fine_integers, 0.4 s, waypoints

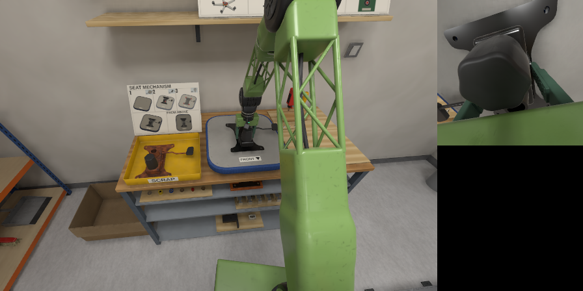R 784 142 886, 0 0 -100, -21 98 0, 77. Base. Camera 23 204 1534, 72 8 -69, 11 -99 0
78380,14239,88630,3317,-31222,-32,7672,0,0,0

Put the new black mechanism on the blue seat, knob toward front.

78349,14093,88713,3180,-31239,106,6683,7,-6,-4
